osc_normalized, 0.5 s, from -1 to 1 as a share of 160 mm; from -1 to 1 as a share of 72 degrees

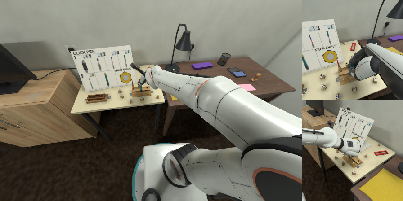R 556 186 123, 26 51 -82, 89 -46 0, 2, tips 22 55 176, 33 74 177, 9 82 178, -14 61 80, -31 59 72. Base. Camera 16 151 605, 62 -5 -78, -7 -100 0

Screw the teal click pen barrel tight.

[0.001, -0.002, 0.000, 0.001, -0.003, -0.083, 1.00, 0.000, 0.000, 0.000, -0.001, 0.007, 0.002, 0.000, 0.000, 0.000, 0.000, 0.000, 0.000, 0.000, 0.000, 0.000, 0.000, 0.000, 0.000]
